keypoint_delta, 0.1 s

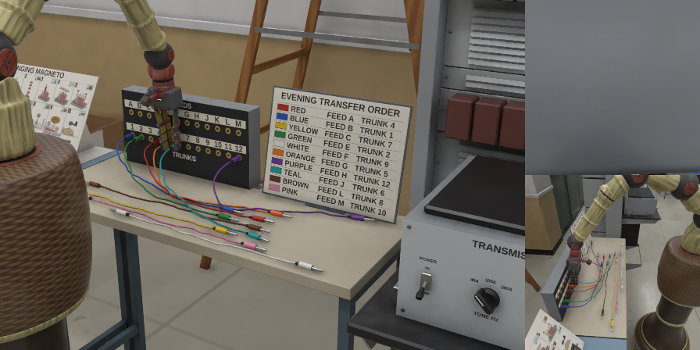R -277 694 2039, 7 99 11, 84 0 -54, 23. Base. Camera 803, 0 36 93, 100 1 0

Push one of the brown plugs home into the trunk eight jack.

R499497500 B500500500
